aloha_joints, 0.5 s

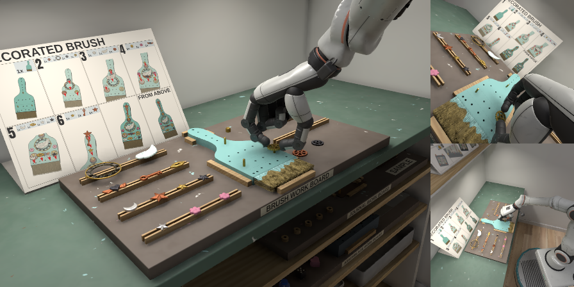R joints 61 11 112 35 51 -102, 434 -401 849, 3 0 -100, 100 -8 3, 10, tips 24 45 154, 25 87 157, 9 64 89, -14 60 79, -31 59 72. Torso joints 369. Base. Camera 183 320 1205, 44 -80 -41, -89 -46 -4
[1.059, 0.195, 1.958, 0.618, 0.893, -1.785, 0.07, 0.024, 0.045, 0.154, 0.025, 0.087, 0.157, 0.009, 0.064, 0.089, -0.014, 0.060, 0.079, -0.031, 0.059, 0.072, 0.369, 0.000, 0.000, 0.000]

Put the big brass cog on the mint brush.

[1.058, 0.208, 1.971, 0.644, 0.867, -1.798, 0.00, 0.025, 0.056, 0.150, 0.026, 0.078, 0.152, 0.009, 0.064, 0.089, -0.014, 0.061, 0.079, -0.030, 0.059, 0.073, 0.369, 0.000, 0.000, 0.000]
